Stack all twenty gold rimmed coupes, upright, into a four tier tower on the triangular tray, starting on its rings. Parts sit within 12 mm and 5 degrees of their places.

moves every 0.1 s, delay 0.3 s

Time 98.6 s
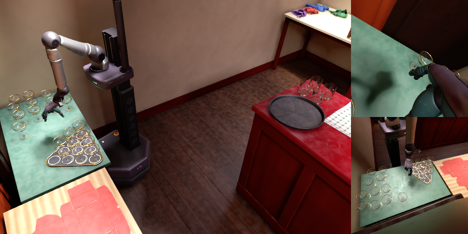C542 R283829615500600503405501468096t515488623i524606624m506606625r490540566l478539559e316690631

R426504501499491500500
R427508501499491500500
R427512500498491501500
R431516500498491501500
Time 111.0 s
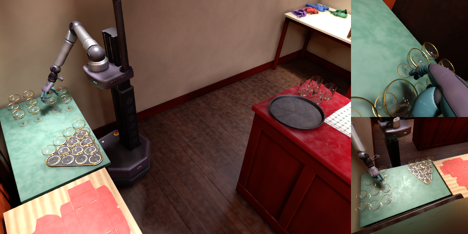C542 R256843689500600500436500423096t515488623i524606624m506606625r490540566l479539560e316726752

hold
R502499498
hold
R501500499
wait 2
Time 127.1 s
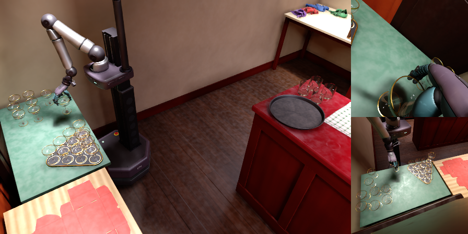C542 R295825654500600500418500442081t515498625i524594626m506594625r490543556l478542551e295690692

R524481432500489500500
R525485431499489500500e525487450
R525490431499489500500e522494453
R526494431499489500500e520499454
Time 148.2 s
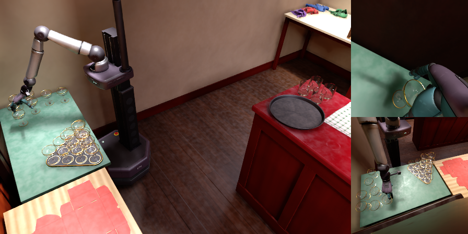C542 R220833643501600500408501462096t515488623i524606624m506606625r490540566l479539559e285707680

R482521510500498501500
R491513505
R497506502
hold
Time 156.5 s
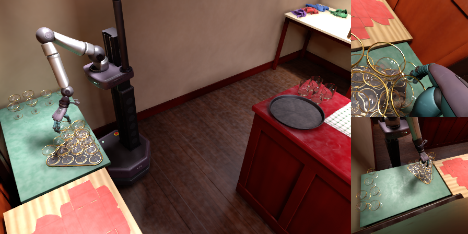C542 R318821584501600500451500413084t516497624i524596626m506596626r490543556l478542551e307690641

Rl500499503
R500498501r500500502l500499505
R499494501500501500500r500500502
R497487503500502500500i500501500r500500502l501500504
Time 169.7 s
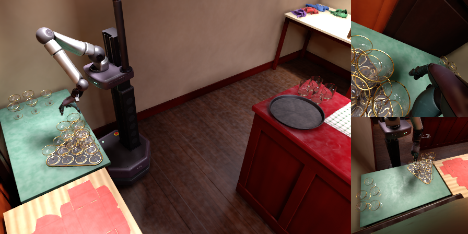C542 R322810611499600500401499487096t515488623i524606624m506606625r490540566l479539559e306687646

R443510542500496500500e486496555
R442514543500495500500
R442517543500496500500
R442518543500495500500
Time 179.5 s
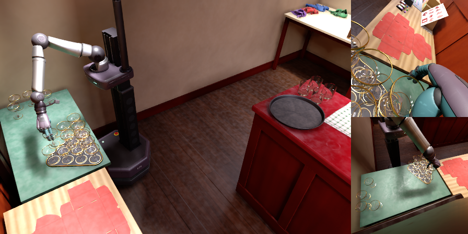C542 R305815562500600501535501406080t515500625i524594626m506595625r490543556l478542551e292704652

R499499503
hold
hold
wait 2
R503504502499500499500
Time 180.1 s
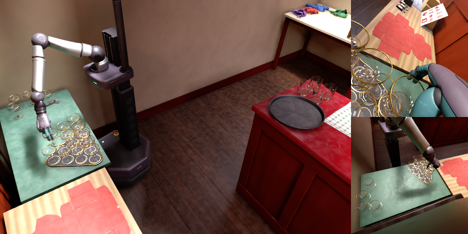C542 R305815562500600500535500406080t515500625i524594626m506595625r490543556l478542551e291704653

R506508504
R507512505499500498500
R506511505
R504510504
R502508503500500499500
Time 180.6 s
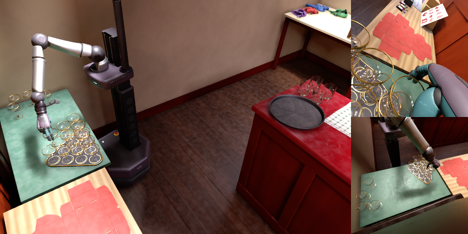C542 R306817563501600500535500406080t515500625i524594626m506595625r490543556l478542551e290706653

R501505502
hold
hold
Rt501508500i499495500m500496500
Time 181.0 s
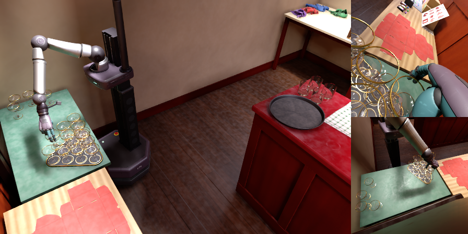C542 R307820563502600500535499406080t515500625i524594626m506595625r490543556l478542551e289709653

Rt500503500i500498500m500498500
Rt500499500i500501500m500501500
Rt500497500i500503500m500503500
Rt500496501i500503501m500505500
Rt500490499i500506500m500510500r500498504l500498504
Ri500507499l500499503
Ri499506499r500498506l501498505
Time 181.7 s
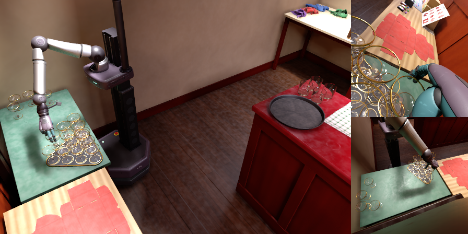C542 R307821564502600500535499406088t515495624i524598626m506598625r490543556l478542551e289709653

Rt500499500l500500503
Rr500500504l500500503
R500498501r500500502l500500502
R501493500500501500500r500500502
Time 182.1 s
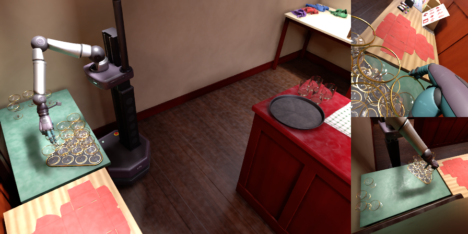C542 R307821564502600500535499406096t515488623i524604625m506606625r490541562l478540556e289709653

R500487500500502500500r500500502l501500501
R498476503500506500500l501500501
R494468510500509500500
R488467523500513500500r500499501l500499501
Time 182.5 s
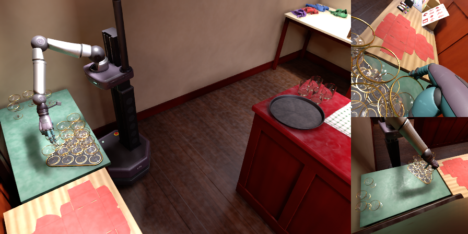C542 R307819563502600500534499406096t515488623i523604625m506606625r490541565l478540558e290707653

R482472537500515500500
R477482551501517500500
R472490560501517500500
R470498566501517500500
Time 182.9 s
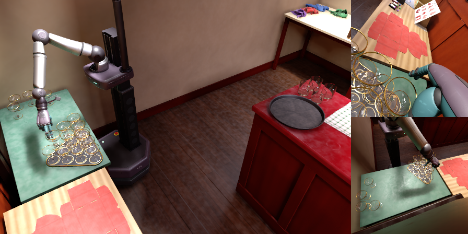C542 R304809569502600499522499402096t515488623i523604625m506606625r490540566l478539559e293697659

R470503568500517500500
R470506568500517500500
R470508568501517501500
R470510568501517501500
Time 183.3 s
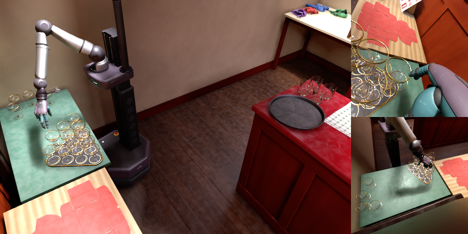C542 R294807589502600500502499400096t515488623i523604625m506606625r490540566l478539559e294690676

R471512568501517501500
R471513568501517500500
R471513567500517500500
R471513567500517500500
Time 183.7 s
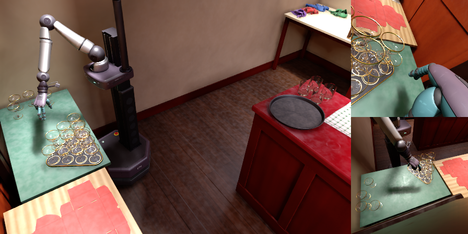C542 R284811611501600500483500401096t515488623i523604625m506606625r490540566l478539559e296690693

R471513567500517500500
R470513567501517501500
R470514567501517501500
R471514567501517500500
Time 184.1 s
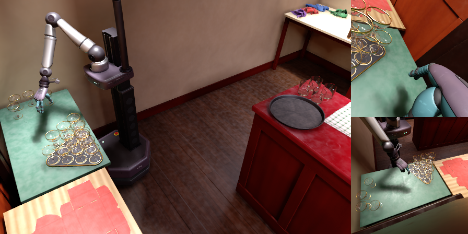C542 R274815633501600499464500407096t515488623i523604625m506606625r490540566l478539559e299694711

R471514567501517500500
R471514567500517500500
R471514566500517501500
R471515566500517501500
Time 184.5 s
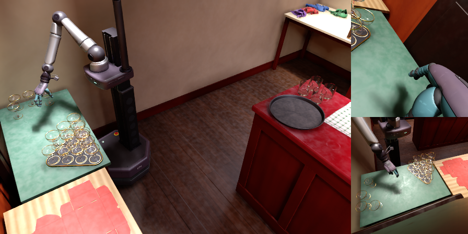C542 R263820655501600500447500415096t515488623i523604625m506606625r490540566l478539559e304698726

R471516566501517501500
R471517566501517500500
R472519565501517500500
R472522564500517500500
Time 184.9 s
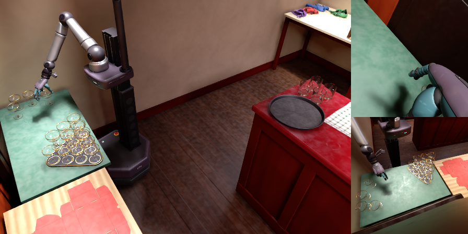C542 R253825677501600499431500427096t515488623i523604625m506606625r490540566l478539559e310705738

R473525562500517501500
R475528556500517501500
R479530548501516501500
R485527535501513501500
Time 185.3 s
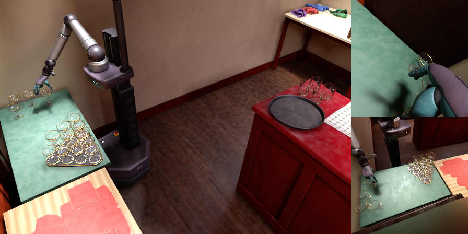C542 R243832698501600499419500442096t515488623i523604625m506606625r490540566l478539559e313713745

R490522523501509501500
R495513512
R499506505500503500500
R501502501500501500500
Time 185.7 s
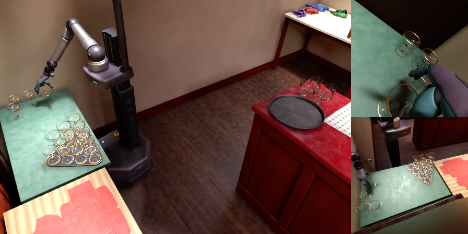C542 R237841711500600500411500455096t515488623i523604625m506606625r490540566l478539559e313721748

hold
hold
R500499500
R500505499t500512501i500489500m500488500
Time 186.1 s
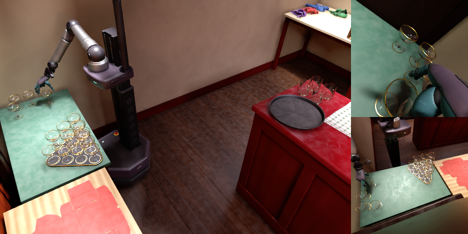C542 R237843713500600500410500457096t515488623i523604625m506606625r490540566l478539559e312723748

R499517499
R499522499501500500500t500506501i500491500m500489500
R500518499t500504500
R501511499t500506501m501500500r500500499
Rt500511501i500496501m500499500r500500498l501501498
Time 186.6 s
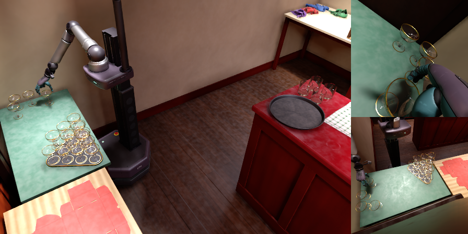C542 R236847713500600500410500457083t515497624i523595625m506595625r490540566l478539559e311726748

Rt501513501i500494501m500497500r500500497
Rt501513501i500493501m500495500r500500497l501500497
Rr500500497l500500498
R501501499r500500497l500500498
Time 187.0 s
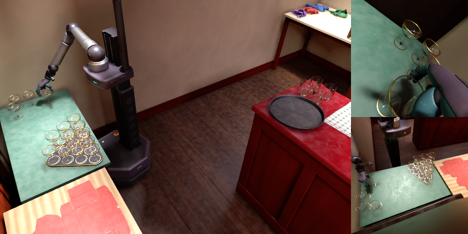C542 R236849713500600501409500457081t515499624i523595626m506595625r490540564l479540558e311728748

Rr500500497l500500498
Rr500500497l501501498
R501500499
R502495497r500501497l500501498
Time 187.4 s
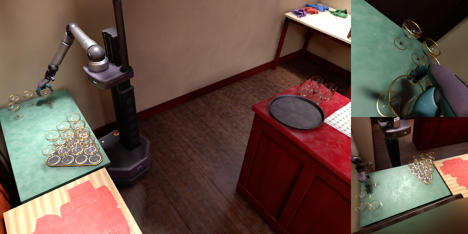C542 R236849713500600501409500457081t515499624i524595626m507595625r490540561l479540555e311728748

R504488494500499500500
R509476488500497500500
R515465481500495500500r499501499l500501498
R522460472500494500500
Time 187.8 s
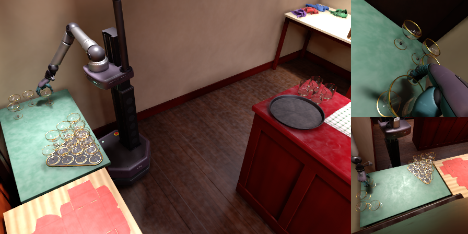C542 R237848712500600500410500457081t515499624i524595626m507595625r490540558l479541552e311727748

R527460464500492500500
R532464456500492500500t501512501r500502499
R536467451500491500500
R539470448500492500500
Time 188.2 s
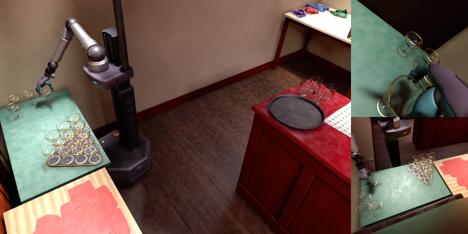C542 R241838706500600501412500453081t515499624i524595626m507595625r490541557l478542551e312719747

R540471447500492499500
R541471445499492499500
R541471445499491499500e500468474
R541471445499491500500e501468473
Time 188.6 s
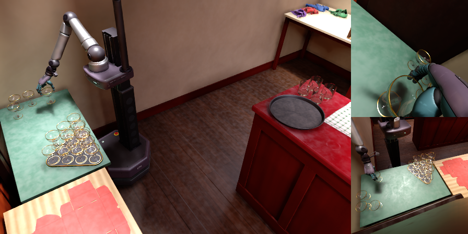C542 R254826688499600501417500444081t515499624i524595626m507595625r490543556l478542551e313702739

R541471446500491500500e501468468
R541470446500491500500e502467464
R541470446500491500500e503466460
R541470446500492500500e505466458
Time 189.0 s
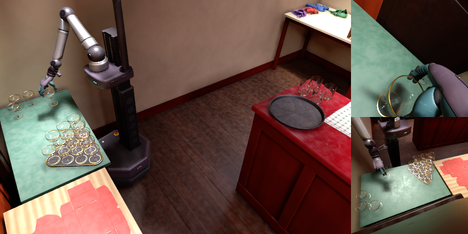C542 R267817670500600500423500436081t515499624i524595626m507595625r490543556l478542551e313691729

R541470446500492500500
R541469447500492500500
R541468447500491499500
R540467447500491499500
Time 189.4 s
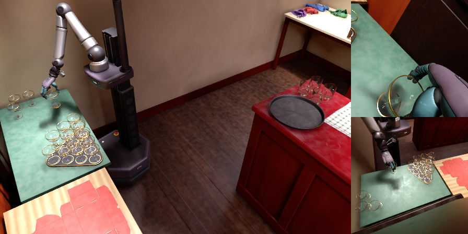C542 R281807652499600500430500429081t515499624i524595626m507595625r490543556l478542551e314680716

R540466447500491500500
R540466447499491500500
R540468447499492500500t502512501m499495500
R540472446499492500500
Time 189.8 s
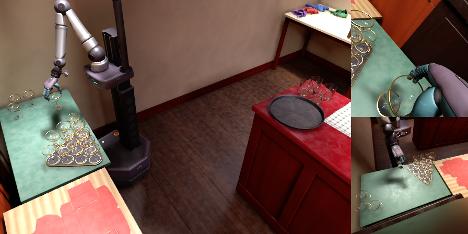C542 R294797635500600501437501422081t515499624i524595626m507595625r490543556l478542551e322668699

R541477444500491500500
R542484443500491500500e525490459
R544491442499491500500e513497461
R545497441499492499500e504502460
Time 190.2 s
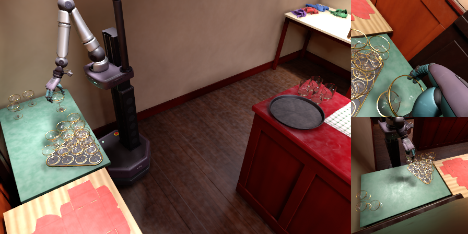C542 R307787617500600501445500417081t516499624i524595626m506595625r490543556l478542551e335660683

R545500441499492499500
R545501441500492500500t499513501
R545501443500491500500
R543501446500491500500
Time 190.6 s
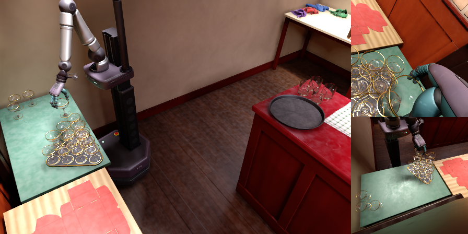C542 R321786598500600500453500412081t517499625i524595626m506595625r490543556l478542551e339659670

R539501451499492500500e501510463
R531501461499493500500e499510470
R523502471e497509478
R514501484
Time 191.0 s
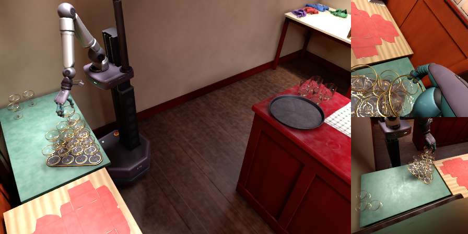C542 R333786581500600501461500408081t515499625i524595626m506595625r490543556l478542551e341661659

hold
hold
hold
hold
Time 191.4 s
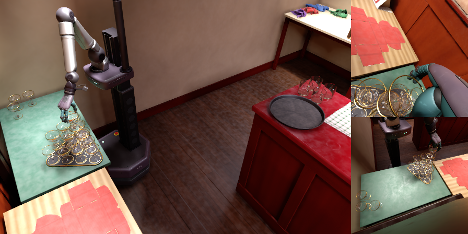C542 R341787571500600500466500406081t515499625i524595626m506595625r490543556l478542551e340664650

R499504501500499499500
R499509501
R500512502
R500512502
R500510502
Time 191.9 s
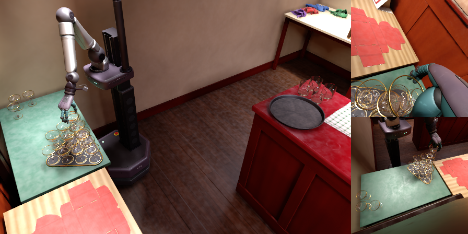C542 R341788571500600500466500406081t515499625i524595626m506595625r490543556l478542551e339665649

R500509502
hold
hold
hold
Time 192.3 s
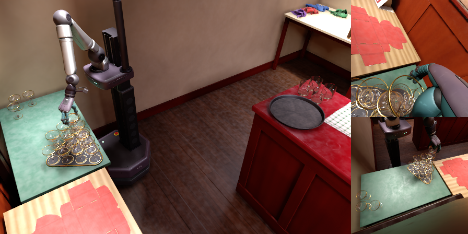C542 R341792571501600500466500406081t515499625i524595626m506595625r490543556l478542551e335667646

hold
Rt500506501i500496500m500498500
Rt501500500i500499500m500499500
Rt500498500i500502500m500502500
Rt500496500i500504500m500504500
Rt500491499i500509499m500511500r500499502l500499501
Rt500491498r500497503l501498505
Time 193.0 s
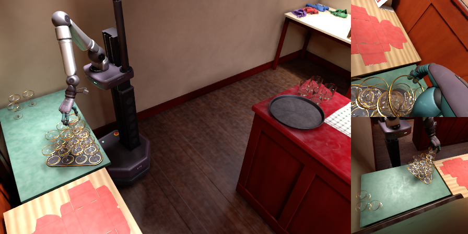C542 R341793571501600500466500406084t516497624i524596625m506596625r490543556l478542551e334668646

Rt500495499i500505499r500498506l500499504
Rr500499504l501498504
Rl500499504
Rr500500502l501499504
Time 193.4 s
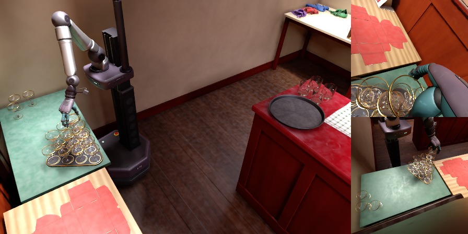C542 R341793571501600500466500406096t515488623i524605624m506606625r490540560l478540554e334668646

R500497502r500500502l500500502
R499492502r500500502l500500502
R496484504500502500500r500500502
R489473508500504500500r500500502
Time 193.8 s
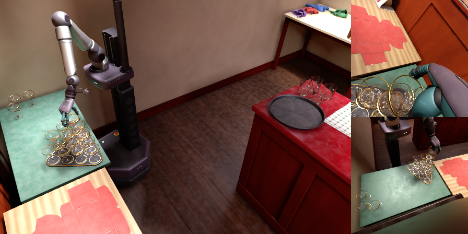C542 R341793571501600500466500406096t515488623i524605624m506606625r490540563l479539559e334668646

R480467514500506500500r500500502
R469470521499508500500
R459480527499509500500
R451492533500510500500
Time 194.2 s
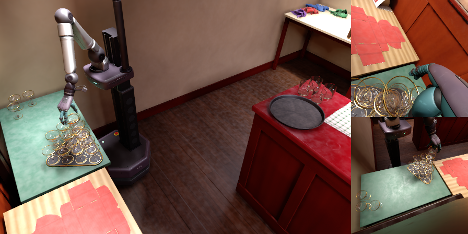C542 R338786573501600500463501407096t515488623i524605624m506606625r490540566l478539560e342663652

R445502537500510500500
R442509540500510500500
R440513542500510500500
R440516542500510500500e456510524
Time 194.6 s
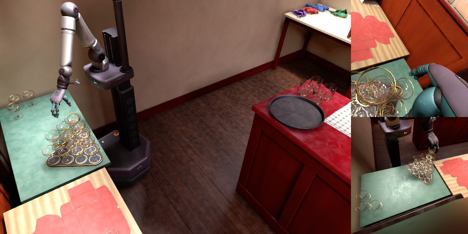C542 R323782582501600500454500411096t515488623i524605624m506606625r490540566l478539560e345660660

R440517542500510500500e454513527
R440518541500510500500e454516529
R440518541500510500500
R440518541500510500500
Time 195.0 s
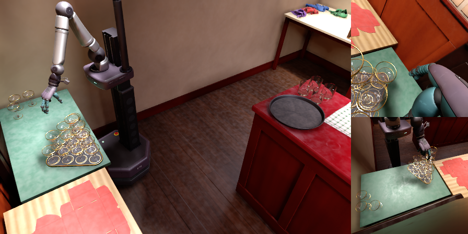C542 R303787595501600500444500417096t515488623i524605624m506606625r490540566l478539560e332662667

R441517541500509500500
R440517542500510501500
R441517542500510501500
R441518541500510501500
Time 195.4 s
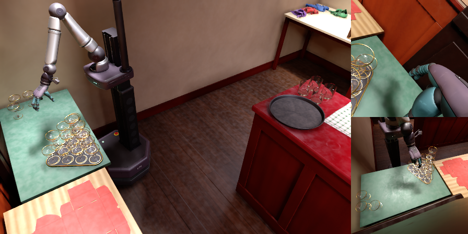C542 R283793608501600500435501424096t515488623i524605624m506606625r490540566l478539560e319668677

R441518540500510500500
R441520540500510500500
R442521540500510500500
R443522539500510501500
